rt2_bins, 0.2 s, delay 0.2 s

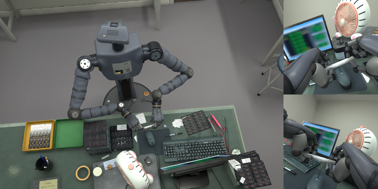R 489 61 902, 57 54 -63, 70 8 71, 2, tips 17 34 107, 18 56 109, 7 45 63, -10 43 56, -22 41 51. L 481 124 894, 40 -35 -85, -92 -14 -37, 1, tips 18 -34 107, 18 -56 108, 7 -45 63, -10 -43 56, -22 -42 51. Base. Camera 1017 -13 2531, -43 6 -90, 20 98 -3

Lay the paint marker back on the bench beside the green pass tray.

0 128 128 128 128 128 128 233 128 128 128 128 128 128 128 128 128 128 128 128 128 128 128 128 128 128 128 128 128 254 128 128 128 128 128 128 128 128 128 128 128 128 128 128 128 128 128 128
